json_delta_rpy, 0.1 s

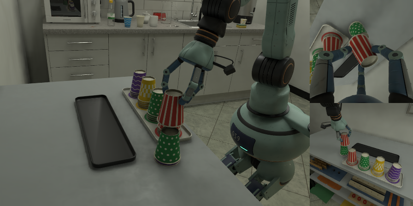R 445 139 1032, 40 9 -91, 88 22 41, 57, tips 0 -35 147, 32 18 147, -32 18 147. Base. Camera 756 667 1306, -37 -82 -44, -92 38 7

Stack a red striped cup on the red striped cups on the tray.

{"arm": {"position": {"x": -10.3, "y": -20.3, "z": 5.0}, "rotation": {"roll": 0.0, "pitch": 0.0, "yaw": -1.6}, "grip": 0.37, "middle": {"middle_x": 2.0, "middle_y": 0.4, "middle_z": -0.8}}}
